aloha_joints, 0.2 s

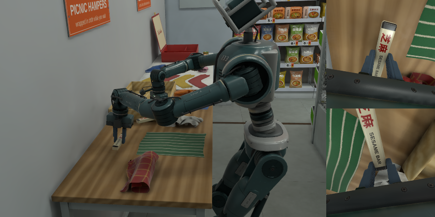R joints 69 48 -80 106 75 -88 19, 439 -206 74, 0 1 -100, 60 -80 -1, 25. L joints 71 16 -76 65 65 -86 -44, 578 85 65, 11 0 -99, -99 4 -11, 25. Torso joints 418. Base. Camera 175 1444 706, 14 -93 -34, -99 -13 -4
[1.236, 0.272, -1.321, 1.143, 1.131, -1.500, -0.773, 0.23, 1.201, 0.843, -1.391, 1.846, 1.317, -1.531, 0.340, 0.23, 0.418, 0.000, 0.000, 0.000]

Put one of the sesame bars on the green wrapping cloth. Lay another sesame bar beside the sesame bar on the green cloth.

[1.222, 0.248, -1.327, 1.223, 1.111, -1.529, -0.669, 0.21, 1.199, 0.873, -1.397, 1.894, 1.319, -1.529, 0.228, 0.21, 0.418, 0.000, 0.000, 0.000]
